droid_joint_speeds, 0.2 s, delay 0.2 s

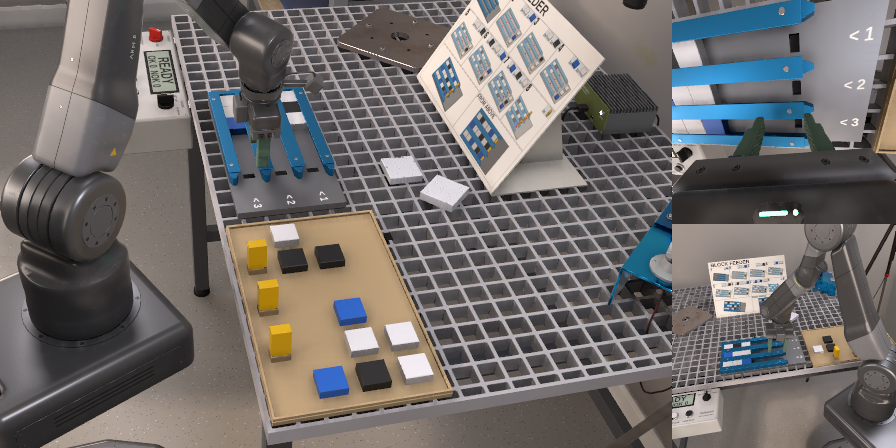R joints -22 33 104 10 36 41, 468 124 922, 8 15 -99, -44 -88 -16, 52. Torso joints 482. Camera -274 -863 1771, 53 56 -63, 76 -65 6

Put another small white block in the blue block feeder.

[0.52, -0.11, 0.23, -0.02, -0.02, -0.51, 0.53, 0.000]
